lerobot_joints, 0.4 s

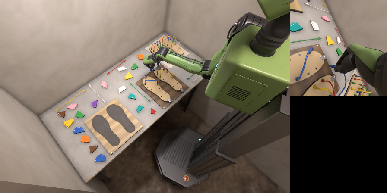R joints 5 10 86 -60 -9, 498 -261 104, -9 -26 -96, 99 10 -12, 0, tips 15 37 125, 17 51 125, 7 44 66, -10 42 59. Torso joints 917. Base. Camera 179 475 1105, 21 -44 -87, -89 -45 1
{"j1.pos": 5.2, "j2.pos": 9.7, "j3.pos": 86.4, "j4.pos": -60.0, "j5.pos": -9.5, "grip.pos": 0, "thumb_x.pos": 14.7, "thumb_y.pos": 36.6, "thumb_z.pos": 125.4, "index_x.pos": 16.6, "index_y.pos": 51.0, "index_z.pos": 125.4, "middle_x.pos": 6.5, "middle_y.pos": 44.5, "middle_z.pos": 66.3, "ring_x.pos": -10.0, "ring_y.pos": 42.0, "ring_z.pos": 58.9, "t1.pos": 916.6, "forward.pos": 0.0, "left.pos": 0.0, "turn_left.pos": 0.0}

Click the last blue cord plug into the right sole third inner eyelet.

{"j1.pos": -6.1, "j2.pos": 11.0, "j3.pos": 98.2, "j4.pos": -49.1, "j5.pos": -20.1, "grip.pos": 0, "thumb_x.pos": 15.9, "thumb_y.pos": 47.5, "thumb_z.pos": 122.4, "index_x.pos": 17.7, "index_y.pos": 42.7, "index_z.pos": 122.3, "middle_x.pos": 6.5, "middle_y.pos": 44.5, "middle_z.pos": 67.3, "ring_x.pos": -10.0, "ring_y.pos": 42.0, "ring_z.pos": 59.9, "t1.pos": 916.6, "forward.pos": 0.0, "left.pos": 0.0, "turn_left.pos": 0.0}
